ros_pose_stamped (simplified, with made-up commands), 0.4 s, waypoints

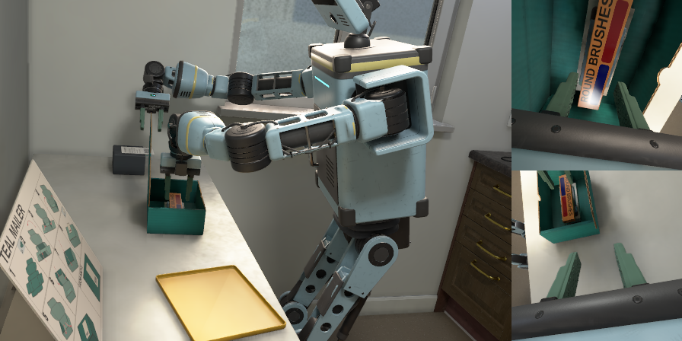R 597 -264 209, -7 69 -72, 99 10 1, 45. L 489 5 82, 0 0 -100, -100 -9 0, 48. Base. Camera 479 1392 636, -14 -94 -31, -99 10 13
right_pose: {position: {x: 0.5972, y: -0.2638, z: 0.2092}, orientation: {x: -0.621, y: -0.688, z: -0.254, w: 0.277}}
right_gripper: {position: 0.0450}
left_pose: {position: {x: 0.4889, y: 0.0052, z: 0.0823}, orientation: {x: 0.738, y: -0.675, z: 0.002, w: 0.000}}
left_gripper: {position: 0.0479}
base: {forward: 0.0000, left: 0.0000, turn_left: 0.000}

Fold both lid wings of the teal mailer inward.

right_pose: {position: {x: 0.5971, y: -0.2638, z: 0.2090}, orientation: {x: -0.621, y: -0.688, z: -0.254, w: 0.277}}
left_pose: {position: {x: 0.5025, y: 0.0997, z: 0.1932}, orientation: {x: 0.737, y: -0.674, z: 0.025, w: 0.036}}
left_gripper: {position: 0.0449}
base: {forward: 0.0000, left: 0.0001, turn_left: 0.000}
